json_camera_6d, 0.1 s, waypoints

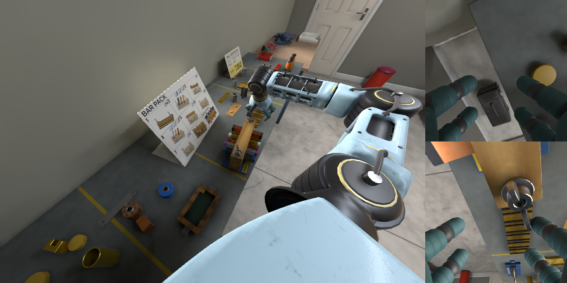R 228 -140 683, 29 31 90, -76 -49 42, 63, tips 18 -38 131, 19 41 131, -19 38 131, -19 -38 131. L -618 326 246, -1 64 76, 81 -44 38, 38, tips 19 27 131, 19 -26 131, -19 -27 131, -19 27 132. Base. Head -35 50. Camera 580, 0 -65 -76
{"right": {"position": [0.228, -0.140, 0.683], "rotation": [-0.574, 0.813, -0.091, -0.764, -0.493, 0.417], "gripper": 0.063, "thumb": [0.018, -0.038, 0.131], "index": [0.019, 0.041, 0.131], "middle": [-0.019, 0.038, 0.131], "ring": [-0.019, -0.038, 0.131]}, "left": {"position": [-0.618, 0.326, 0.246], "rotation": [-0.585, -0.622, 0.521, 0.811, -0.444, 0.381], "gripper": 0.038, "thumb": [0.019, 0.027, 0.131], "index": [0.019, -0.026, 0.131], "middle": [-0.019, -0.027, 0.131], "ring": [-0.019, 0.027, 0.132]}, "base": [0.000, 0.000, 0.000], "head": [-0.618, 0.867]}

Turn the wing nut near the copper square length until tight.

{"right": {"position": [0.249, -0.132, 0.677], "rotation": [-0.573, 0.814, -0.092, -0.764, -0.491, 0.418], "gripper": 0.046, "thumb": [0.018, -0.038, 0.131], "index": [0.019, 0.033, 0.131], "middle": [-0.019, 0.038, 0.131], "ring": [-0.019, -0.038, 0.131]}, "left": {"position": [-0.618, 0.326, 0.246], "rotation": [-0.585, -0.622, 0.520, 0.811, -0.444, 0.380], "gripper": 0.038, "thumb": [0.019, 0.028, 0.131], "index": [0.019, -0.027, 0.131], "middle": [-0.019, -0.027, 0.131], "ring": [-0.019, 0.027, 0.132]}, "base": [0.000, 0.001, 0.000], "head": [-0.615, 0.867]}
